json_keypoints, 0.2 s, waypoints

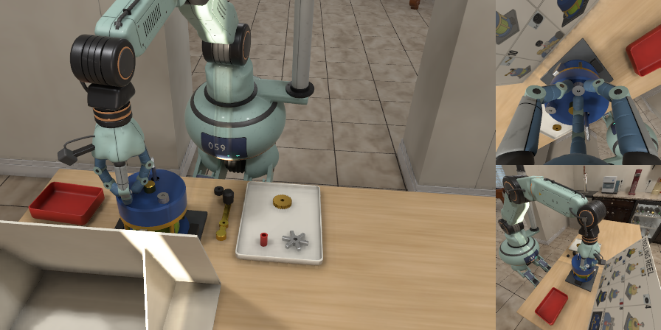R 597 -24 145, 0 -1 -100, -90 -43 1, 19, tips 0 -18 147, 15 9 147, -15 9 146. Base. Camera 1197 334 661, -80 -18 -57, -22 98 0
{"arm": {"points": [597.4, -22.9, 265.2, 614.9, -15.5, 145.1, 579.4, -32.2, 145.3], "thumb": [0.0, -17.8, 146.5], "index": [15.3, 9.1, 146.7], "middle": [-15.0, 8.5, 146.0]}, "base": [0.0, 0.0, 0.000]}

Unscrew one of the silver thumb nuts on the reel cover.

{"arm": {"points": [598.1, -22.9, 265.2, 610.2, -10.2, 145.1, 586.2, -37.6, 145.3], "thumb": [0.0, -18.8, 146.5], "index": [16.3, 9.1, 146.7], "middle": [-12.0, 6.5, 147.0]}}
